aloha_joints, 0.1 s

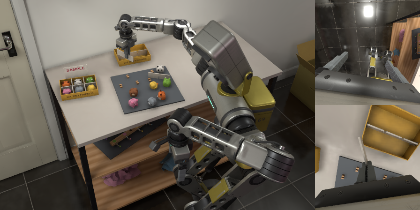R joints 114 85 -113 67 -88 92 32, 359 -629 895, 0 0 -100, -78 -63 0, 3. L joints -13 128 39 120 -47 89 -134, 317 250 1066, 0 0 -100, 0 -100 0, 110. Torso joints 330. Base. Camera 542 935 2028, -16 -70 -69, -98 21 1
[-0.220, 2.233, 0.678, 2.087, -0.828, 1.546, -2.331, 1.00, 1.987, 1.486, -1.966, 1.162, -1.544, 1.604, 0.563, 0.03, 0.330, 0.000, 0.000, 0.000]

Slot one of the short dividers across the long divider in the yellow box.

[-0.221, 2.234, 0.678, 2.087, -0.828, 1.545, -2.331, 1.00, 1.919, 1.413, -1.971, 0.911, -1.499, 1.562, 0.659, 0.00, 0.330, 0.000, 0.000, 0.000]
